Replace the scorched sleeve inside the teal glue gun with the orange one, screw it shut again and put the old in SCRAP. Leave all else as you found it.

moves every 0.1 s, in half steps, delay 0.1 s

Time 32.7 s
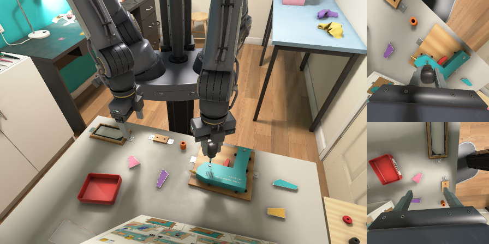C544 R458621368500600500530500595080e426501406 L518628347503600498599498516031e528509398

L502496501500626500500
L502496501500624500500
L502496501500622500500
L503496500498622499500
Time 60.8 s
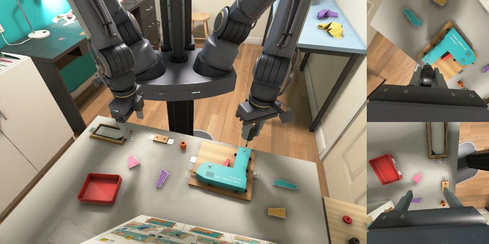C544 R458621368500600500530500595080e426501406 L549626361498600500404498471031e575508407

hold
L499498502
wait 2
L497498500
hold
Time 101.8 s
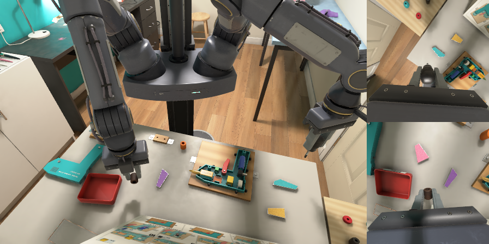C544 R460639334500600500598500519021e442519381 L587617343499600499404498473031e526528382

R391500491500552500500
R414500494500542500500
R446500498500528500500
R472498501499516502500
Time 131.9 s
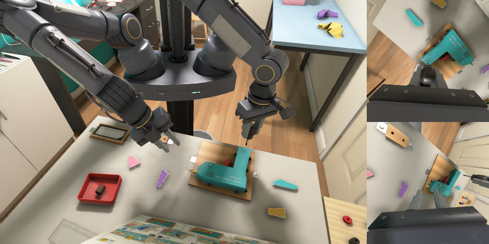C544 R488625352553585502580449531030e399537383 L549624361499600499407498463031e496524401

R453480514453432476500
R455480516452436477500 L500500500
R455480516447436477500
R455480516446438475500e432592561
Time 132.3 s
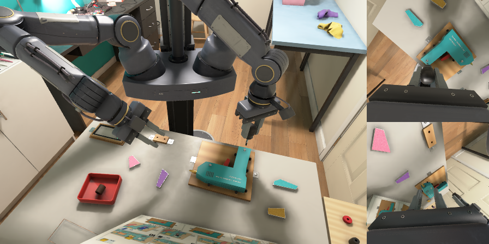C544 R478621355565576503545458579030e380551394 L549625361499600499407499463031e496524401

R455480516443442476500e444598563
R458480515444446477500
R467484513455458483500
R481490508471474488500 L503498502
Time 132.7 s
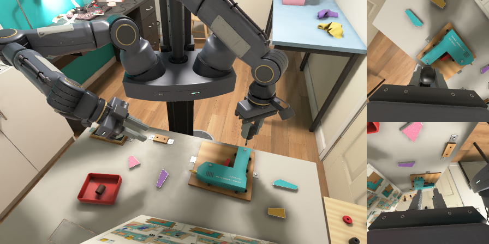C544 R468617358576565504504490599030e368570407 L549624361499600499407499463031e496525401

R491494505485486493500
hold
hold
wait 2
R503500502
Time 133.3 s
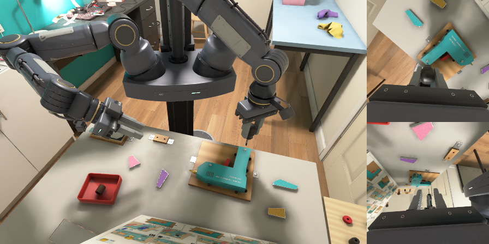C544 R466616359578562504495500600030e366575412 L549624361499600499407499463031e496524401

R506500502 L503500502
hold
hold
hold
L503512502
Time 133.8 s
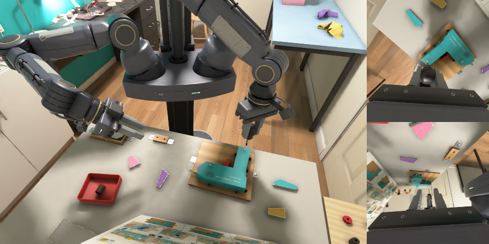C544 R467617358578562504495500600030e366575411 L549625361499600499407499463031e496524401

L503526502
L502526504
L500518503
L502512501
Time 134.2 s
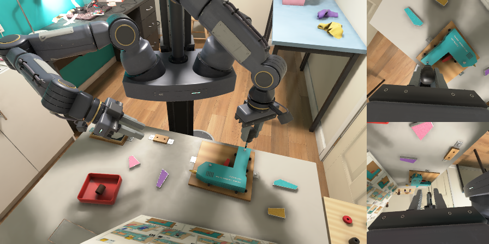C544 R467617358578562504495500600030e366575411 L549629361499600499407499463031e497526399

L502510501499508502500
L502506501499546502500e511492493
L500504503500590500500
L499504502500614500500
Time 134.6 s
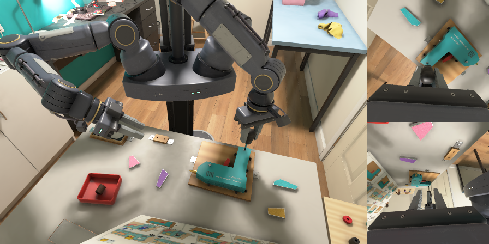C544 R467617359578562504495500600030e366575411 L549631361498600499403498475031e498526398

L500504503500618500500
L499504504499618502500e540470501
L499504504499620502500
L499504504500616500500
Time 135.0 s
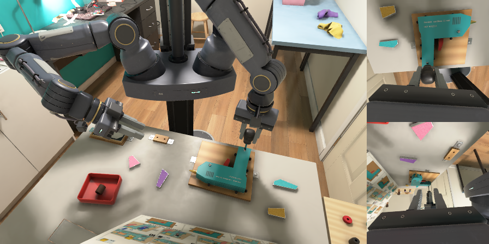C544 R467617359578562504495500600030e366575411 L549631361498600500416498555031e506519398

L502504504500618500500
L502504504500618500500
L502504504500620503500
L502504504500622500500e550480501
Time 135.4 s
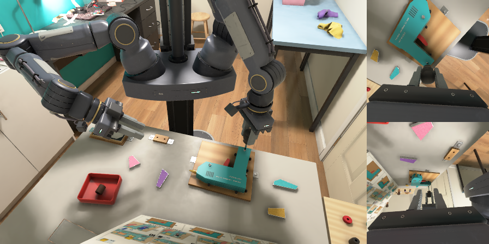C544 R467617359578562504495500600030e366575411 L549631362499600501484498599031e515513399

L502504504500620500500
L502504504500618500500
L503504505502618501500
L505504504502618501500
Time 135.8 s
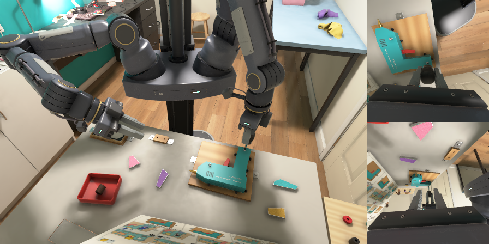C544 R467617359578562504495500600030e366575411 L549631362501600502564498577031e525508400

L505504504502618501500e552490502
L505504504500620500500
L505504504499618502500
L504504501500618500500
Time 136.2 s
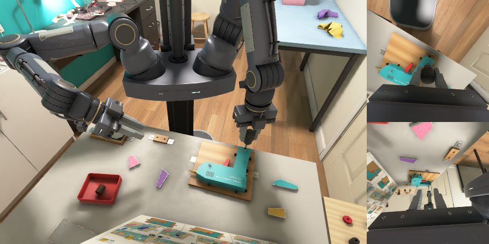C544 R467617359578562504495500600030e366575411 L549631362502600501600498503031e536505401

L504504501500618500500
L504504501500620500500e546500500
L504504501500620500500
L503504500500618500500
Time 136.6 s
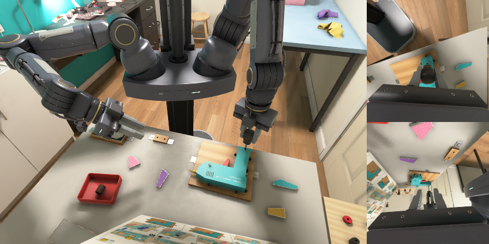C544 R467617359578562504495500600030e366575411 L550631362502600499568498427031e547504402

L503504500500618500500
L503504500500618500500
L502504501498620499500
L500504500498618499500
